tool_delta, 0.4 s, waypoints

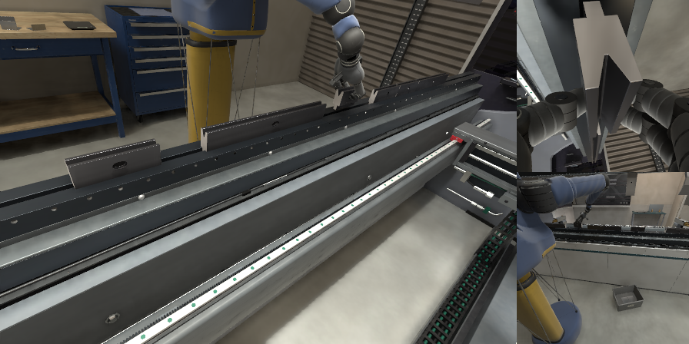R 393 335 1016, 39 74 54, -62 -23 75, 20, tips 0 -22 176, 15 15 177, -15 26 177. Camera 1421, 8 60 80, 99 -14 0

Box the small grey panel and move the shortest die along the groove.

R500499497497498502485t500526488i500482492m500479492
